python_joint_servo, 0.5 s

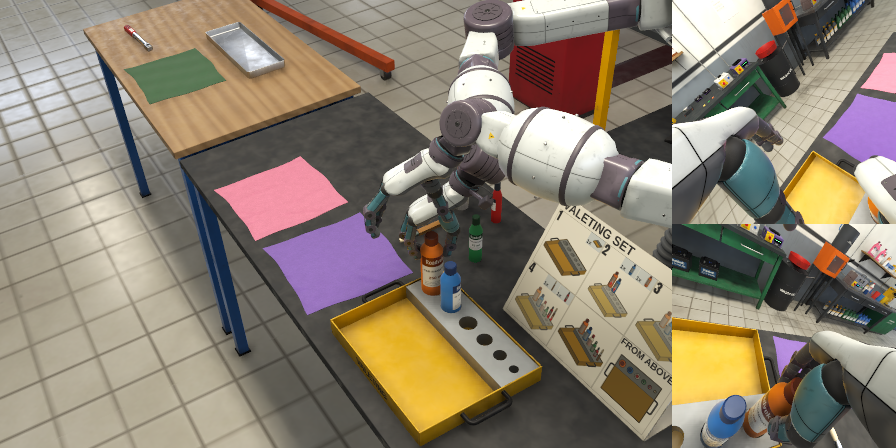R joints 94 9 -98 90 47 -83 98, 703 178 153, -1 3 -100, 98 -17 -1, 41, tips 21 24 153, 30 88 155, 5 84 154. L joints 104 57 -90 100 69 -68 48, 757 289 335, -4 -2 -100, -100 1 4, 119, tips 22 14 152, 30 -130 154, 6 -130 154. Torso joints 555. Base. Camera 884 1460 1288, 1 -78 -63, -99 6 -9
right.servo_j([1.637, 0.165, -1.715, 1.579, 0.818, -1.440, 1.712])
right.gripper.move(0.041)
right.move_thumb(0.021, 0.024, 0.153)
right.move_index(0.030, 0.088, 0.155)
right.move_middle(0.005, 0.084, 0.154)
left.servo_j([1.824, 0.992, -1.563, 1.754, 1.198, -1.190, 0.833])
left.gripper.move(0.119)
left.move_thumb(0.022, 0.014, 0.152)
left.move_index(0.030, -0.130, 0.154)
left.move_middle(0.006, -0.130, 0.154)
torso.move(0.555)
base.move(0.000, 0.000, 0.000)

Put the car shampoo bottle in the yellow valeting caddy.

right.servo_j([1.618, 0.162, -1.730, 1.568, 0.799, -1.423, 1.722])
right.gripper.move(0.026)
right.move_thumb(0.024, 0.056, 0.145)
right.move_index(0.029, 0.067, 0.150)
right.move_middle(0.006, 0.072, 0.150)
left.servo_j([1.823, 0.991, -1.563, 1.752, 1.198, -1.190, 0.833])
